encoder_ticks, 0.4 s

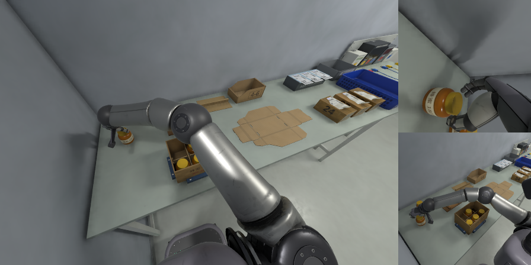R joints 112 -13 52 56 -79 -36 12, 614 189 903, 35 -24 -91, 57 82 0, 50, tips 12 8 104, 20 71 105, 5 71 105, -8 34 56. Torso joints 686. Base. Camera 125 -24 1355, 62 -20 -76, -31 -95 0
3327,1896,2640,2686,1147,1642,2180,50,12,8,104,20,71,105,5,71,105,-8,34,56,686,0,0,2048

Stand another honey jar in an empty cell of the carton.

3318,1891,2625,2689,1139,1657,2196,51,12,7,104,20,71,105,5,71,105,-8,34,55,686,0,0,2048
